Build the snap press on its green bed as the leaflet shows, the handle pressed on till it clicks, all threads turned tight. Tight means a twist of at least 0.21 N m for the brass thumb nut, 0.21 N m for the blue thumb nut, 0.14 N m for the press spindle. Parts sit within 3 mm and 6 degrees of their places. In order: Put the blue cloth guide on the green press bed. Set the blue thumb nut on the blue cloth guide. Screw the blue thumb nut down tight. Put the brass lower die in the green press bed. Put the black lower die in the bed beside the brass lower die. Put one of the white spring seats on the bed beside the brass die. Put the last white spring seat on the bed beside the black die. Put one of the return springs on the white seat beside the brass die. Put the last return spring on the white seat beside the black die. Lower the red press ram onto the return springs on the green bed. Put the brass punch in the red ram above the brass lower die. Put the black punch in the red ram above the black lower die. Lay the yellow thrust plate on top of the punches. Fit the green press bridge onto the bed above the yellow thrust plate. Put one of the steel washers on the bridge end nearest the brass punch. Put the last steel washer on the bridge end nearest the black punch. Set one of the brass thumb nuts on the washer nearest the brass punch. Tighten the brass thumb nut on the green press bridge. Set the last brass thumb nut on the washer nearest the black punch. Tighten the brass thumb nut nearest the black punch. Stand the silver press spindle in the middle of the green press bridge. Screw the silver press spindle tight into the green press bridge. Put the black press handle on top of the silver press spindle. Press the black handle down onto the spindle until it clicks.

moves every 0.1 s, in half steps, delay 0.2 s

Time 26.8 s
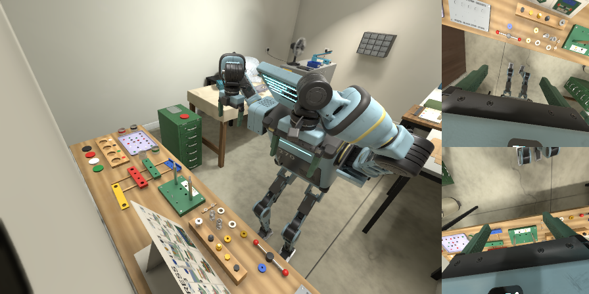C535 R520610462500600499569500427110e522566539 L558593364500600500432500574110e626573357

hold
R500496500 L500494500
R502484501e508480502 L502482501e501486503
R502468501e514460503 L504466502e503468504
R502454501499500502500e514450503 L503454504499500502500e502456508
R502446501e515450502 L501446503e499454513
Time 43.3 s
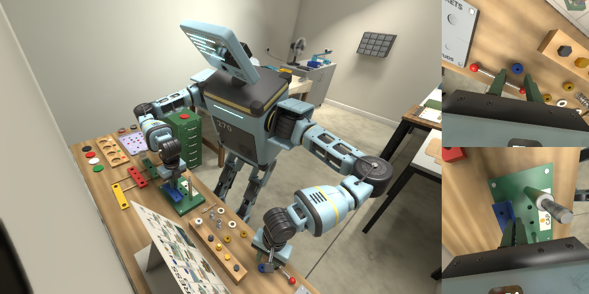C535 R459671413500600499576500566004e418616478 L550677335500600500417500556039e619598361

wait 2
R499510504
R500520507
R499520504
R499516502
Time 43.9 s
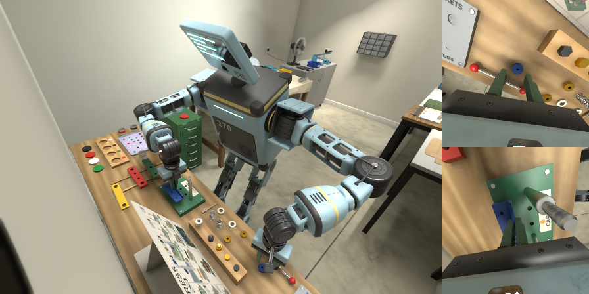C535 R459673413500600500575500566004e418616478 L550677335500600500417500556039e619598361

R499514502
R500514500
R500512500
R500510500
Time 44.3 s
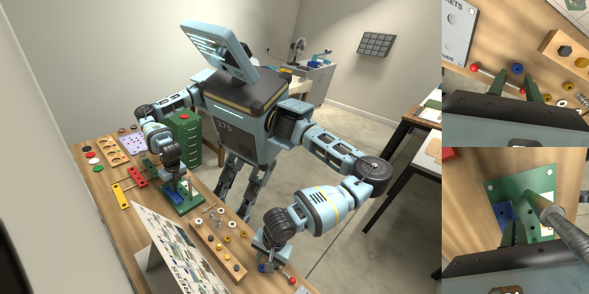C535 R459676414500600499576500566004e418619479 L550677335500600500417500556039e619598361

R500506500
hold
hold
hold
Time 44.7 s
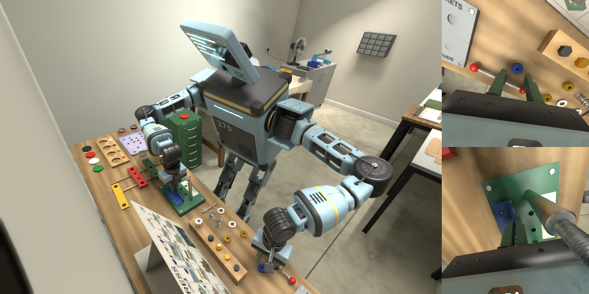C535 R459678414500600499576500565004e419620479 L550677335500600500417500556039e619598361

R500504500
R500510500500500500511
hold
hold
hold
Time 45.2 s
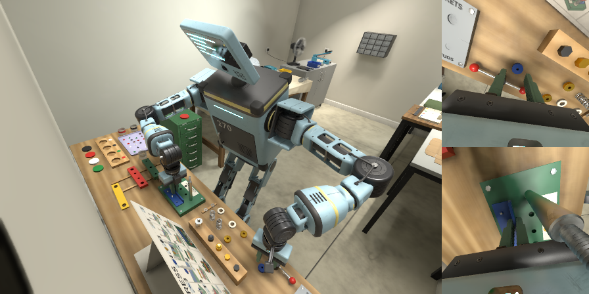C535 R459680414500600499576500565013e419620479 L550677335500600500417500556039e619598361

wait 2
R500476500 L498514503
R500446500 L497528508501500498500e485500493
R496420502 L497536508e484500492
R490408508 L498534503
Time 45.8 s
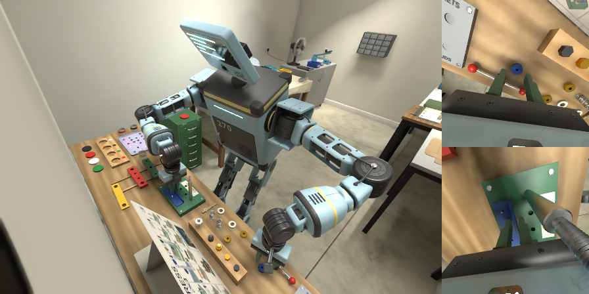C535 R459676414500600499576500565015e419620479 L549679336500600500417500556039e618598361

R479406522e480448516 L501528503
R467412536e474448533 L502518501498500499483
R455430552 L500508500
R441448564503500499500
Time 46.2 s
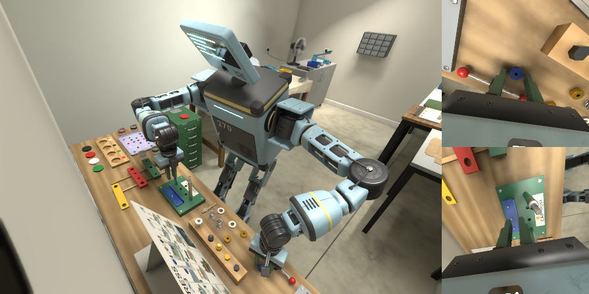C535 R456656417500600499575501566015e415610481 L549686337501600500417500556036e616599360

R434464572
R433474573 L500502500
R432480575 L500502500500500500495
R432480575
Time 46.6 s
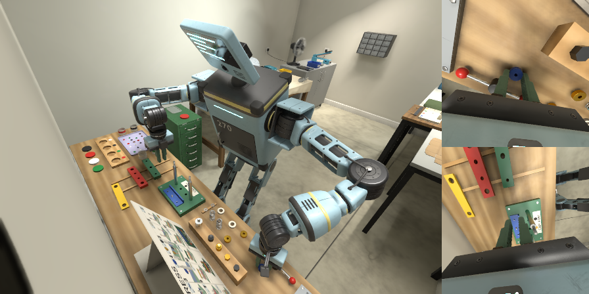C535 R443645432500600500576500566015e408603496 L549686337501600500417501556026e615599360

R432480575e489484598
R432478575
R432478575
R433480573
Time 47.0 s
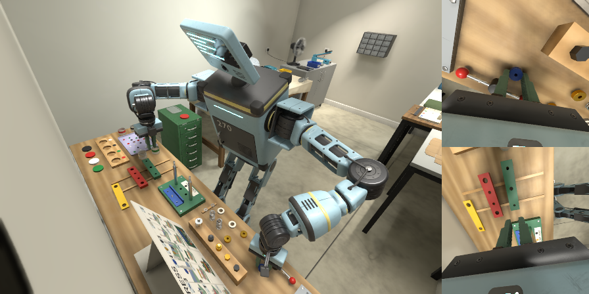C535 R428641449500600499575500566015e404601517 L549686337501600500417501556026e615599360

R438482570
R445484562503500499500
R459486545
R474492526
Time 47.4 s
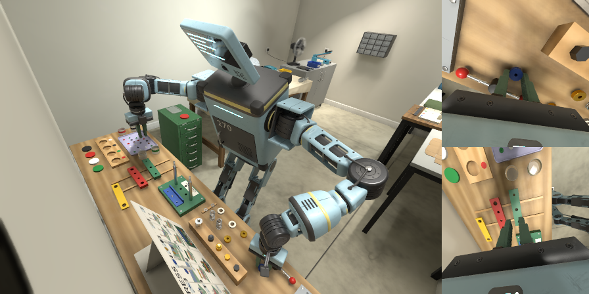C535 R414636465500600500575500566015e405599537 L549686337501600500417501556026e615599360

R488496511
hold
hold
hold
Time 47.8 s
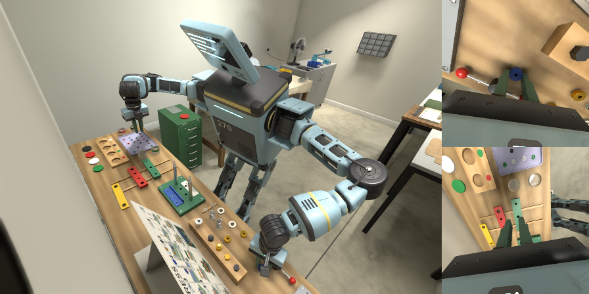C535 R409635470500600500575500566015e407598544 L549686337501600500417501556026e615599360

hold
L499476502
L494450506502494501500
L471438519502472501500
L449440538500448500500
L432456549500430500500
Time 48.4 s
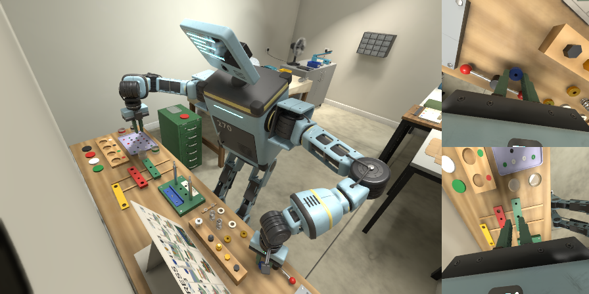C535 R409635470500600500575500566015e407598544 L549681337500600500416500554026e617598360

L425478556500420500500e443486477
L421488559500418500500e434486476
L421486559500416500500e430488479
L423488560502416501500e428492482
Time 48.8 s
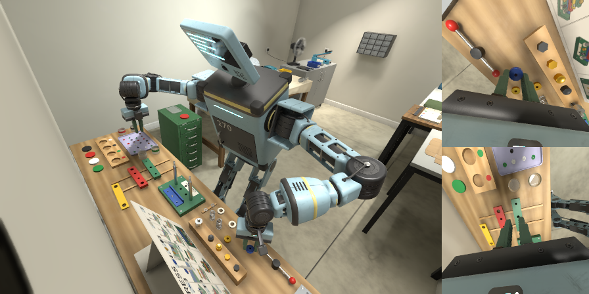C535 R409635470500600500575500566015e407598544 L535672348501600500400501508026e608595357

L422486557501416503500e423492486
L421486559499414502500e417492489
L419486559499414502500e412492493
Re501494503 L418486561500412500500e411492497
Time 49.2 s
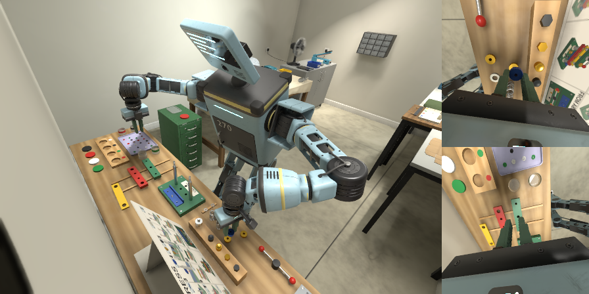C535 R409635470500600500575500566015e407598544 L518669361500600501415501447026e592593353

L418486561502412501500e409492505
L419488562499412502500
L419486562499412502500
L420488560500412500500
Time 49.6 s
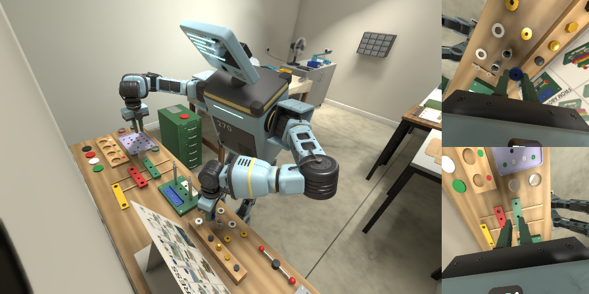C535 R409634470500600500575500566015e407597544 L500666374500600501465501406026e572591352

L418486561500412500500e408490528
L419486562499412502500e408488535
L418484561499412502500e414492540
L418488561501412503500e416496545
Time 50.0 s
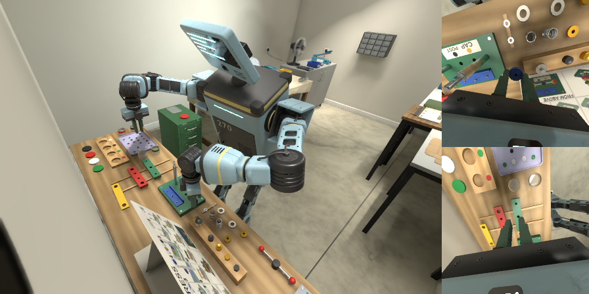C535 R409635470500600500575500566015e407598544 L482663388500600501531500405026e551590357

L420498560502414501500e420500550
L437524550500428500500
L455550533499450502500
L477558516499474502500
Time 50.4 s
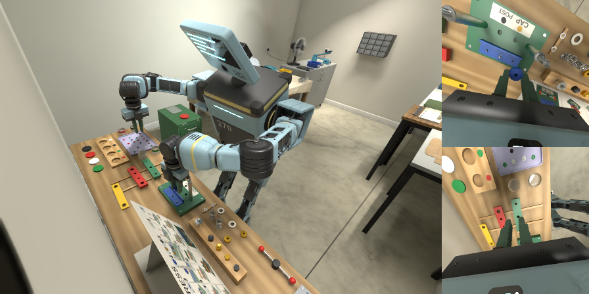C535 R409635470500600500575500566015e407598544 L464661402500600501583500445026e532589367

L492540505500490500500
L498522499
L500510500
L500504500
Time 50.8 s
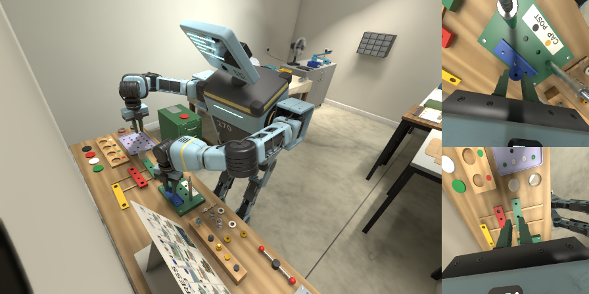C535 R409635470500600500575500566015e407598544 L458671406500600500594500467026e524595373

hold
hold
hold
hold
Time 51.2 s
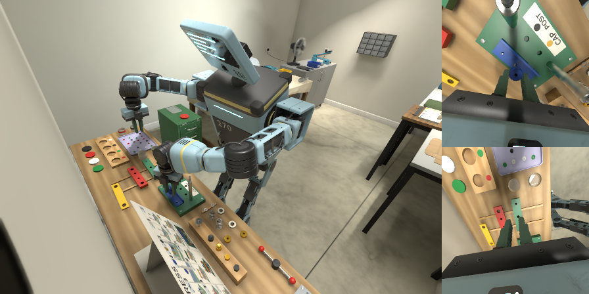C535 R409635470500600500575500566015e407597544 L457672406500600500594500467026e524596373

L499510504502500501500
L499522509503500502500
L501524506
L501518503
L500514500
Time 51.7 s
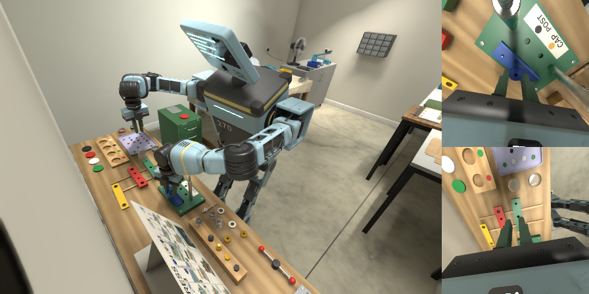C535 R409635470500600500575500566015e407598544 L458675408499600502594501467026e524597373

L500514500
L500512500
L500510500
hold
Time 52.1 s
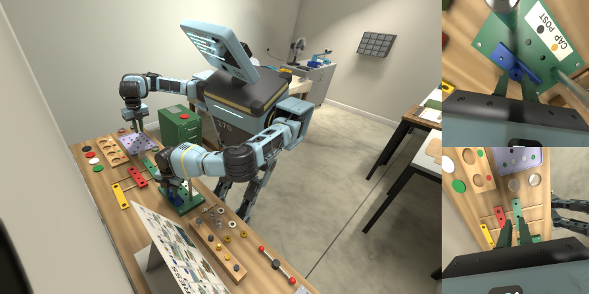C535 R409635470500600500575500566015e407598544 L458679408499600502594501467026e524599373

L500506500
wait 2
L499506502500542500506
L498506503502586501500
L498506503502600501500
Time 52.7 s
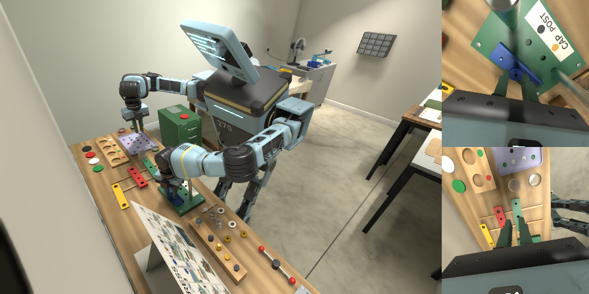C535 R409635470500600500575500566015e407598544 L457679408499600502594501467026e524600373

L498506503502602501500
L498506503502602501500
L499506504502586501510
L500506500500512500508e499498502
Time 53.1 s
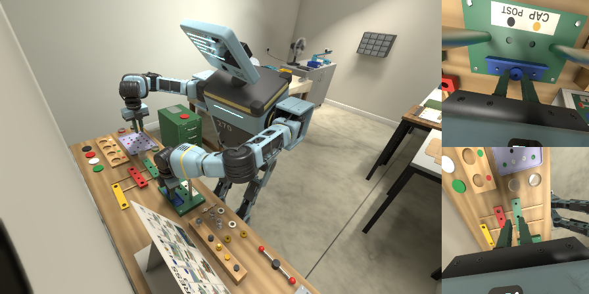C535 R409635470500600500575500566015e407598544 L457679408500600503551502414025e523601374

L499500497498432499500
L501498496499396497500
L503500495499390497500
L503500495499388497500
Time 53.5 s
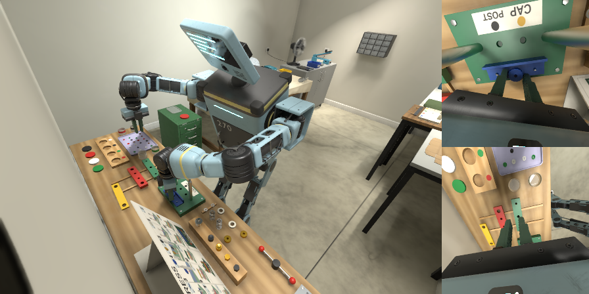C535 R409634470500600500575500566015e407597544 L457680408500600502542502409033e523601374

L504500498498404496491e497490501
L500500500498484499500
L496500502500568500500
L495500504502606501500
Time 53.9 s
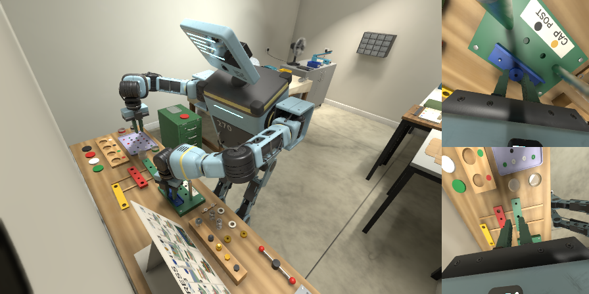C535 R409635470500600500575500566015e407598544 L457680407501600502594499467026e523600374

L495500504503614502500
L497500505503614502500
L497500505502596501507
L499500502500516500500
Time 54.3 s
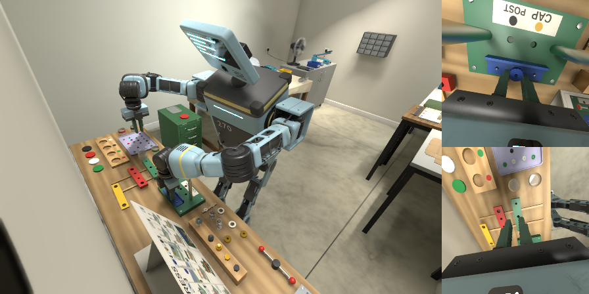C535 R409634470500600500575500566015e407598544 L457680408502600502553501415026e522601375

L502500497500432500500e501492498
L503500495498394499500
L503498495498388499500
L505502496498388499500
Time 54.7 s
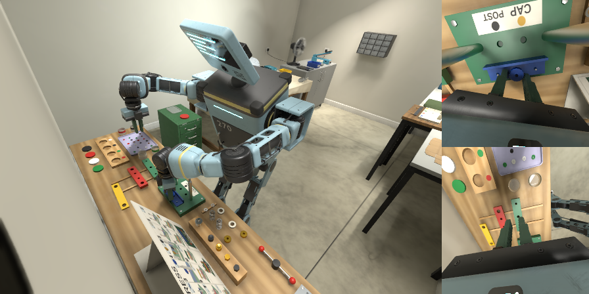C535 R409635470500600500575500566015e407598544 L457680408502600502540501409033e522601375

L505500496498404499492
L503500499500482500500
L496500502502568501500
L495500504502606501500
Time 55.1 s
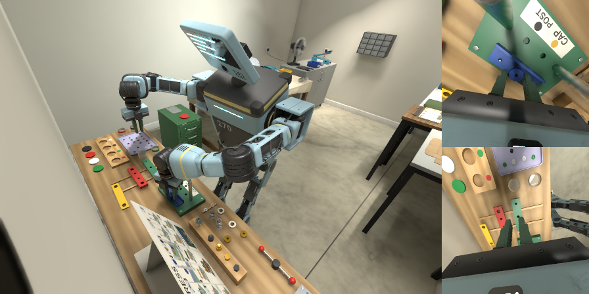C535 R409635470500600500575500566015e407598544 L457680407501600502594499466027e523600374

L497500505502612501497
L497500505502612501500
L498500506502598501506e498498503
L499500502502518501500
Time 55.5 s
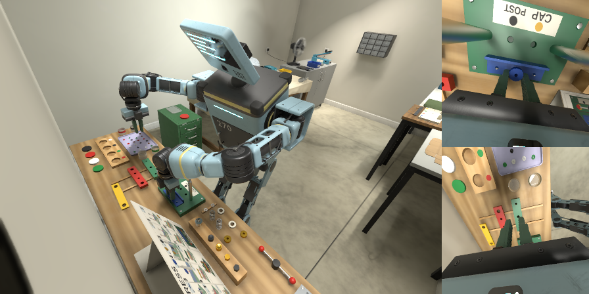C535 R409635470500600500575500566015e407598544 L457680408502600502554501416027e522602375

L502500497500432500500
L503500495498394499500
L503500495498388499500
L503500495498388499500e502492497
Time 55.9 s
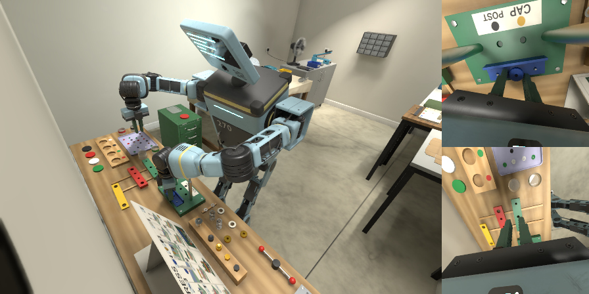C535 R409635470500600500575500566015e407598544 L457680408502600502541501409033e522601375

L504500498498402499492
L500500500500482500500
L497500501500568500500
L495500504502606501500
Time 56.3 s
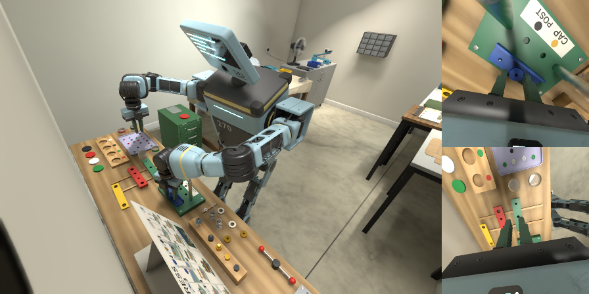C535 R409635470500600500575500566015e407598544 L457680407501600502594499466030e523600374

L495500504503612502500
L497500505503614502497
L497500505501598503510
L499500502499516502506e500494500
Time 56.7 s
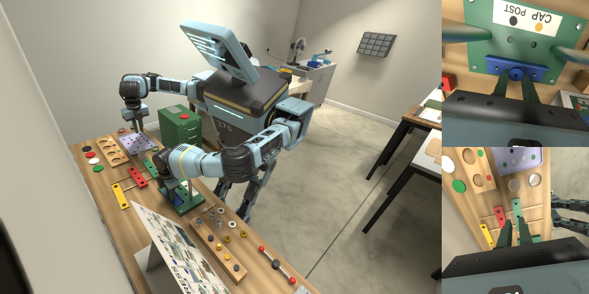C535 R409635470500600500575500566015e407598544 L457680408502600502554501416027e522602375

L501500498500432500500
L503500495500394500500
L503502495498388499500
L505500496499388497500
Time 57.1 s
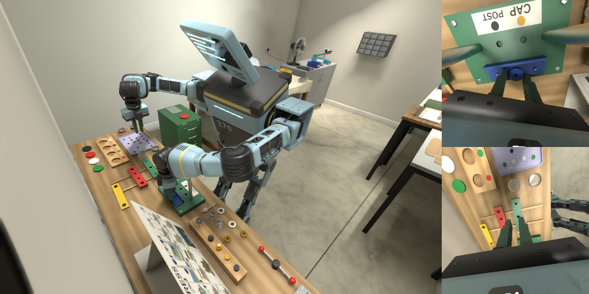C535 R409635470500600500575500566015e407598544 L456680408502600502540501408033e522601375

L504500498498402499491e504492498
L501500498500482500500
L498500503502568501500
L495500504502606501500
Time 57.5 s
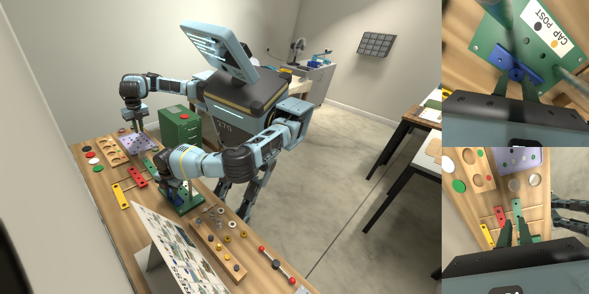C535 R409635470500600500575500566015e407598544 L457680407501600502594499467026e523601374

L497500505502614501500
L498500506502614501500
L498500506502596501507
L501500503502516501500
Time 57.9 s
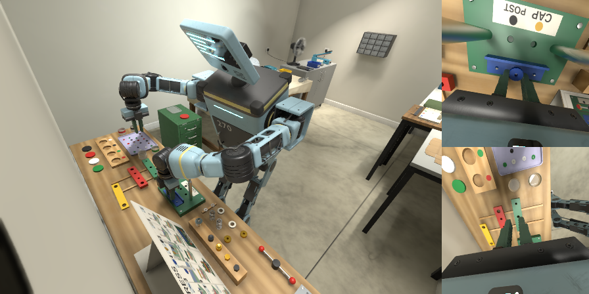C535 R409635470500600500575500566015e407598544 L457680408502600502554501416026e522601375

L502500497500432500500e501492498
L502500494498394499500
L503500495498388499500
L505500496498388499500
